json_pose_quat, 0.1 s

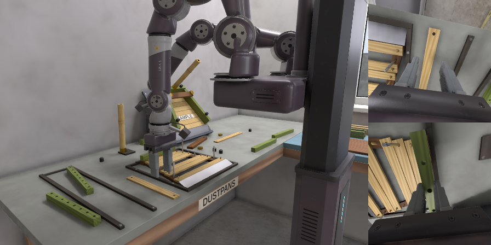R 491 76 106, 0 -1 -100, 100 0 0, 21. L 253 288 75, 0 0 -100, -1 100 0, 45. Base. Camera -307 820 388, 64 -74 -20, -75 -66 0
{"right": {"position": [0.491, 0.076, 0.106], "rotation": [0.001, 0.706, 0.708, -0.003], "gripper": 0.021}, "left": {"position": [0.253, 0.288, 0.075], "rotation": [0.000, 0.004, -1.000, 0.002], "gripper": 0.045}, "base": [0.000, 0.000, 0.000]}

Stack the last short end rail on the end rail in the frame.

{"right": {"position": [0.490, 0.076, 0.097], "rotation": [0.004, 0.703, 0.711, 0.004], "gripper": 0.000}, "left": {"position": [0.259, 0.288, 0.061], "rotation": [-0.001, 0.004, -1.000, 0.002]}}
